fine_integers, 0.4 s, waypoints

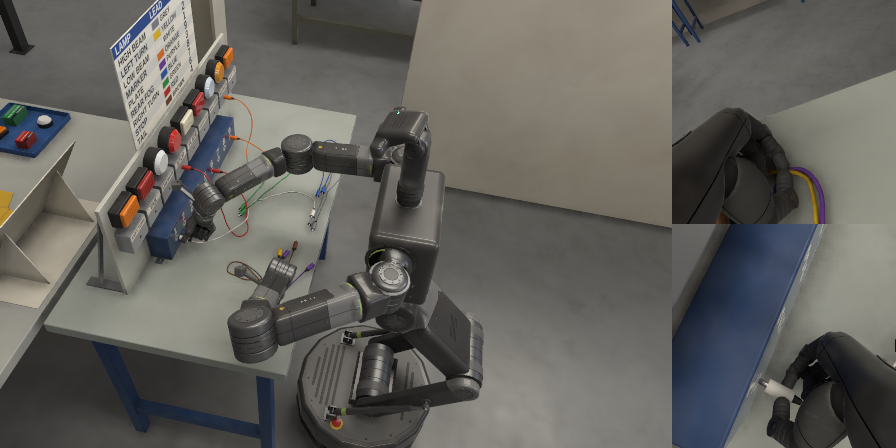R 639 17 40, 37 54 -76, 3 -82 -57, 2, tips 18 34 106, 18 57 108, 7 46 62, -10 44 55, -22 43 50. L 372 266 -4, 34 3 -94, 9 -100 0, 0, tips 18 -38 106, 19 -51 108, 7 -45 62, -10 -43 56, -22 -42 51. Base. Camera 72 984 1299, 8 -68 -73, -98 -20 8
63860,1722,3956,-24906,1190,-4948,216,1838,3425,10581,1844,5727,10757,671,4556,6173,-1029,4365,5524,-2224,4258,5033,37150,26579,-409,-30732,-1367,-5467,0,1782,-3785,10612,1929,-5084,10813,651,-4532,6245,-995,-4279,5596,-2184,-4152,5069,0,0,0

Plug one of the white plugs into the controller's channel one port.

64392,1745,4015,-24801,1126,-4975,0,2038,4437,10115,2089,4652,10114,672,4556,6228,-1055,4338,5594,-2226,4162,5028,37213,26621,-572,-30738,-1360,-5529,0,2102,-6156,8886,2406,-2939,8896,650,-4458,6318,-1035,-4237,5602,-2111,-4069,5130,-6,-54,-4
